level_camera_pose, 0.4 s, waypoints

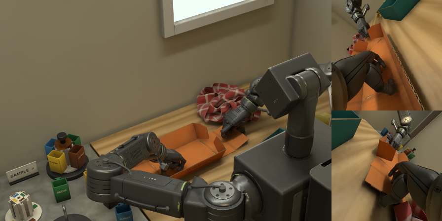R 167 1180 1520, -19 98 -10, -86 -22 -46, 28, tips 13 12 90, 13 67 91, 5 36 62, -8 34 56, -18 33 50. L -38 1186 1348, 0 100 1, -75 1 -66, 23, tips 16 -13 90, 14 -61 91, 5 -36 62, -8 -34 55, -18 -33 50. Base. Camera 1186, -3 57 82, 100 5 0
R542795630481598490414478454028t500500500i500500500m500500500r500500500l500500500 L491797587500600501425501434023t500500500i500500500m500500500r500500500l500500500 B500500500

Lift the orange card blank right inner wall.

R536783627478597489415476454028i500499500l501500500 L490800587500600500425500434032t502503500i497487505
